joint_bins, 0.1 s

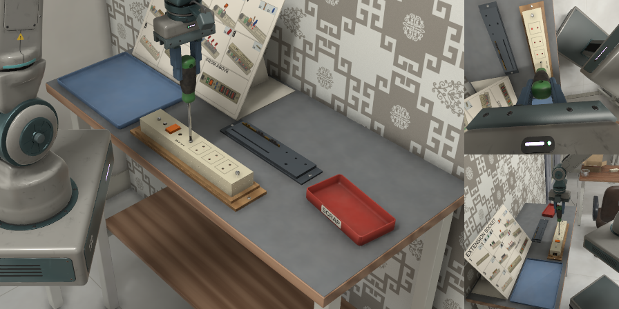R joints -53 8 -8 124 2 49 97, 325 267 223, -1 0 -100, -81 -59 1, 31. Torso joints 580. Base. Camera 434 -976 951, -1 80 -60, 100 1 -1

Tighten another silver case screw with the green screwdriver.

124 128 124 128 129 128 169 50 128 128 128 128
